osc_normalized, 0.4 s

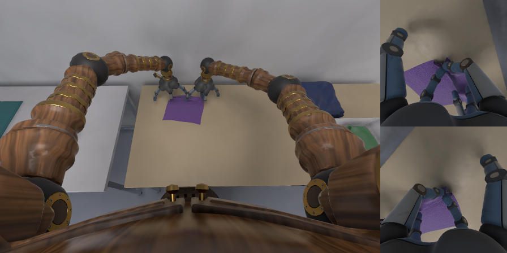R 791 -111 837, 3 3 -100, -99 -15 -3, 0, tips 0 -12 174, 116 0 177, 0 8 172, -115 0 177. L 803 111 837, 0 0 -100, 99 16 0, 0, tips 0 11 175, 115 0 177, 0 -6 172, -116 0 177. Base. Camera 105 -2 1703, 46 -1 -89, -3 -100 0

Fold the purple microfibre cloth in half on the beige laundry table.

[-0.040, 0.008, 0.084, 0.007, -0.063, -0.041, 1.00, 0.000, 0.000, 0.000, 0.000, 0.000, 0.000, 0.000, 0.000, 0.000, 0.000, 0.000, 0.000, -0.003, 0.034, 0.079, 0.004, -0.082, -0.028, 1.00, 0.000, 0.000, 0.000, 0.000, 0.000, 0.000, 0.000, 0.000, 0.000, 0.000, 0.000, 0.000, 0.000, 0.000, 0.000]
